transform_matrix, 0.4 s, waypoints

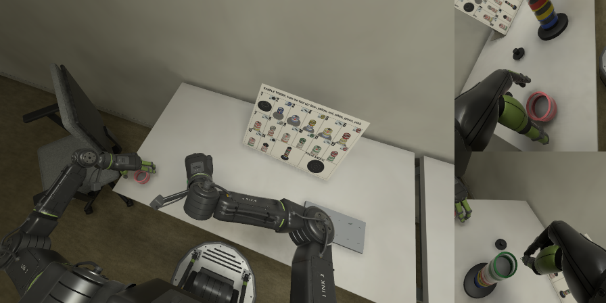R 398 161 260, 14 8 -99, 83 54 16, 0, tips 15 40 124, 17 51 125, 7 45 63, -10 43 55, -22 42 51. L 368 447 54, 1 0 -100, -59 81 0, 96, tips 15 12 123, 24 -106 124, 6 -106 126, -10 -40 66, -21 -39 59. Base. Camera 224 -10 877, 41 15 -90, 35 -94 0
right matrix: -0.544 0.827 0.138 0.398 0.839 0.538 0.082 0.161 -0.007 0.160 -0.987 0.260; gripper: 0.000; thumb: 0.015 0.040 0.124; index: 0.017 0.051 0.125; middle: 0.007 0.045 0.063; ring: -0.010 0.043 0.055; little: -0.022 0.042 0.051
left matrix: -0.809 -0.588 0.005 0.368 -0.588 0.809 0.001 0.447 -0.005 -0.003 -1.000 0.054; gripper: 0.096; thumb: 0.015 0.012 0.123; index: 0.024 -0.106 0.124; middle: 0.006 -0.106 0.126; ring: -0.010 -0.040 0.066; little: -0.021 -0.039 0.059
base: 0.000 0.000 0.000

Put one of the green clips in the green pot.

right matrix: -0.557 0.819 0.137 0.399 0.831 0.549 0.094 0.171 0.002 0.166 -0.986 0.260; thumb: 0.016 0.051 0.120; index: 0.019 0.040 0.121; middle: 0.006 0.044 0.063; ring: -0.010 0.043 0.056; little: -0.021 0.041 0.051
left matrix: -0.809 -0.588 0.005 0.368 -0.588 0.809 0.000 0.446 -0.004 -0.003 -1.000 0.054; middle: 0.006 -0.106 0.125
